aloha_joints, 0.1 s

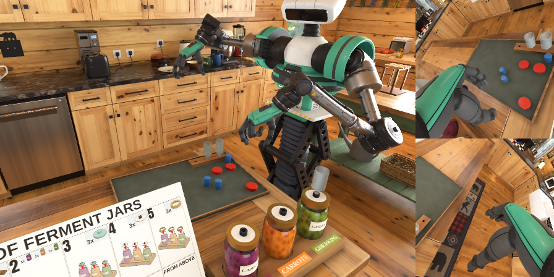R joints 93 64 -72 121 -110 89 -122, 432 -214 1272, 0 -1 -100, 100 -7 0, 96, tips 15 -12 123, 21 106 124, 4 106 125, -13 107 122, -28 104 102. L joints 25 46 -11 118 64 -87 -4, 424 215 1149, -1 0 -100, -78 63 1, 50, tips 15 -14 124, 24 -79 125, 6 -79 125, -10 -40 66, -22 -39 59. Torso joints 420. Base. Camera 966 781 1547, -47 -75 -46, -85 53 1
[0.437, 0.803, -0.200, 2.064, 1.111, -1.523, -0.072, 0.52, 0.015, -0.014, 0.124, 0.024, -0.079, 0.125, 0.006, -0.079, 0.125, -0.010, -0.040, 0.066, -0.022, -0.039, 0.059, 1.620, 1.124, -1.264, 2.115, -1.921, 1.546, -2.122, 1.00, 0.015, -0.012, 0.123, 0.021, 0.106, 0.124, 0.004, 0.106, 0.125, -0.013, 0.107, 0.122, -0.028, 0.104, 0.102, 0.420, 0.000, 0.000, 0.000]

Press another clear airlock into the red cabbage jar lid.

[0.501, 0.706, -0.333, 2.039, 1.064, -1.506, -0.103, 0.53, 0.015, -0.014, 0.124, 0.024, -0.079, 0.125, 0.006, -0.079, 0.125, -0.010, -0.040, 0.066, -0.021, -0.039, 0.059, 1.620, 1.125, -1.264, 2.115, -1.921, 1.545, -2.122, 1.00, 0.015, -0.012, 0.123, 0.021, 0.106, 0.124, 0.004, 0.106, 0.125, -0.013, 0.107, 0.122, -0.028, 0.104, 0.102, 0.420, 0.000, 0.000, 0.000]
